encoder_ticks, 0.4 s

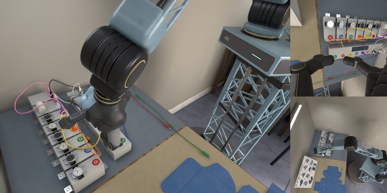R joints -31 54 0 80 -25 50 110, 779 319 222, 15 -30 -94, 44 -83 33, 21, tips 0 -23 158, 30 125 157, 0 21 160, -30 125 157. Torso joints 694. Base. Camera 756 662 612, -22 -76 -61, -97 21 9
1699,2660,2046,2963,1761,2619,3298,21,0,-23,158,30,125,157,0,21,160,-30,125,157,694,0,0,2048

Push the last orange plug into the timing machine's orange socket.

1680,2702,2036,2924,1754,2610,3309,21,0,-24,158,30,125,157,0,21,160,-30,124,157,694,0,0,2048
